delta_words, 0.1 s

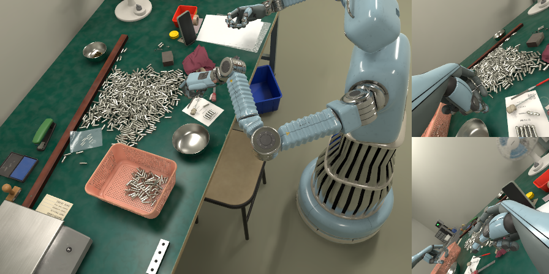R 43 1054 1347, -18 0 -98, -98 0 18, 28, tips 16 67 127, 26 111 128, 7 111 127, -9 63 71, -21 61 63. L -144 1079 973, 0 100 0, 96 0 -28, 18, tips 16 -71 126, 26 -106 127, 7 -107 128, -9 -63 72, -20 -61 63. Camera 1996, -8 81 58, 100 10 0

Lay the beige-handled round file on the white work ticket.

done
